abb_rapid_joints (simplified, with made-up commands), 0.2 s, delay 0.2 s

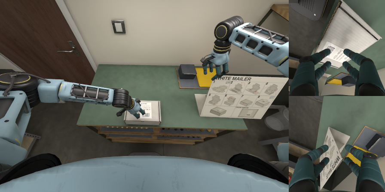R joints 94 50 -98 77 86 -98 6, 524 -365 1151, -14 -21 -97, 92 32 -20, 40, tips 19 -28 131, 19 28 131, -19 28 132, -19 -28 132. L joints 77 36 -113 115 54 -50 -57, 391 32 982, 19 -30 -93, 86 51 1, 30, tips 19 23 131, 19 -23 131, -19 -23 131, -19 23 131. Torso joints 888. Base. Head 0 58. Camera 123 -1 1574, 53 0 -85, 0 -100 0
T_ROB_R: MoveAbsJ [94.2,50.0,-98.2,76.9,86.3,-98.3,6.1], v10, fine, tool0;
T_ROB_R: g_MoveTo 39.5;
T_ROB_R: Set_thumb [18.5,-27.7,131.5];
T_ROB_R: Set_index [18.6,28.0,131.2];
T_ROB_R: Set_middle [-18.6,27.5,131.7];
T_ROB_R: Set_ring [-18.6,-28.0,131.6];
T_ROB_L: MoveAbsJ [77.3,35.7,-112.8,114.7,53.5,-50.0,-56.9], v10, fine, tool0;
T_ROB_L: g_MoveTo 30.2;
T_ROB_L: Set_thumb [18.8,23.4,131.2];
T_ROB_L: Set_index [18.6,-23.0,131.2];
T_ROB_L: Set_middle [-18.6,-22.9,131.3];
T_ROB_L: Set_ring [-18.6,23.0,131.2];
Set_torso [888.2];
Set_base [0.0,0.0,0.0];
Set_head [0.0,58.1];

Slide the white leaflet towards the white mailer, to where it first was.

T_ROB_R: MoveAbsJ [91.2,46.2,-95.3,47.7,93.6,-95.0,2.3], v600, fine, tool0;
T_ROB_R: Set_thumb [18.5,-27.8,131.5];
T_ROB_R: Set_index [18.6,28.1,131.2];
T_ROB_R: Set_middle [-18.6,27.7,131.6];
T_ROB_R: Set_ring [-18.6,-28.2,131.5];
T_ROB_L: MoveAbsJ [79.7,57.5,-113.1,124.5,50.6,-45.9,-56.3], v500, fine, tool0;
T_ROB_L: g_MoveTo 30.5;
T_ROB_L: Set_thumb [18.5,24.0,131.2];
T_ROB_L: Set_index [18.6,-23.3,131.2];
T_ROB_L: Set_middle [-18.6,-23.2,131.2];
T_ROB_L: Set_ring [-18.6,23.3,131.2];
Set_torso [886.6];
Set_base [0.1,0.0,0.0];
Set_head [0.1,58.0];
